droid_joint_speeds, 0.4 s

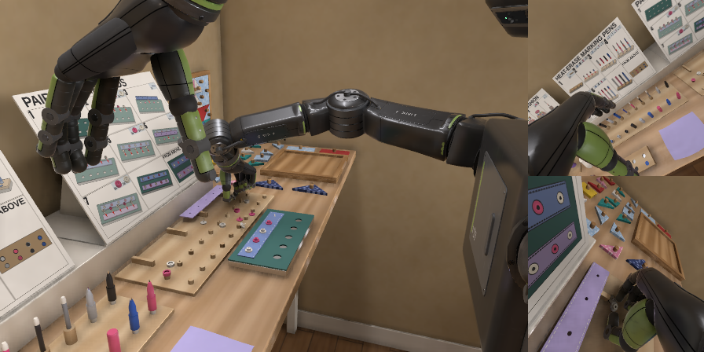R joints 97 25 -113 51 -105 96 -62, 619 -343 8, 0 0 -100, -5 -100 0, 8, tips 18 30 107, 18 63 108, 6 43 74, -10 40 66, -21 39 59. L joints -4 133 34 103 119 -70 34, 424 285 327, 0 0 -100, -100 0 0, 96, tips 15 12 123, 21 -106 124, 4 -106 125, -13 -107 122, -28 -104 102. Torso joints 330. Base. Camera 214 566 435, 31 -89 -34, -94 -33 0

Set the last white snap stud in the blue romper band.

[-0.01, -0.04, 0.01, -0.01, 0.01, 0.02, 0.03, 0.92, 0.000, 0.000, 0.000, 0.000, 0.000, 0.000, 0.000, 0.000, 0.000, 0.000, 0.000, 0.000, 0.000, 0.000, 0.000, 0.00, 0.00, 0.00, 0.00, 0.00, 0.00, 0.00, 0.00, 0.000, 0.000, 0.000, 0.000, 0.000, 0.000, 0.000, 0.000, 0.000, 0.000, 0.000, 0.000, 0.000, 0.000, 0.000, 0.000, 0.000, 0.000, 0.000]
